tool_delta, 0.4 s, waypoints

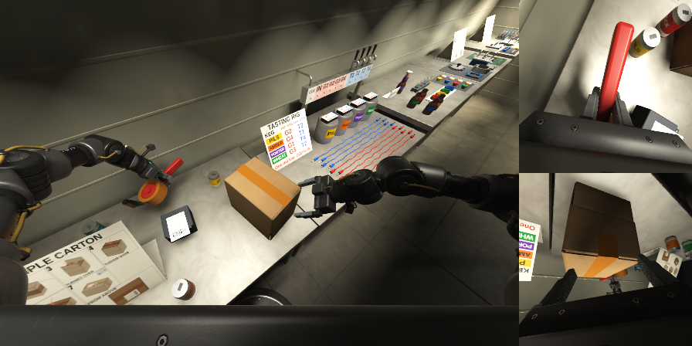R 144 529 323, -65 72 25, -22 14 -97, 110. L -437 639 517, 38 88 27, 73 -11 -68, 22. Base. Head 0 50. Camera 785, 0 77 64, 100 0 0

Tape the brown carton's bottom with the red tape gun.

R575547550532493551501 L418477565510467504478 E499500
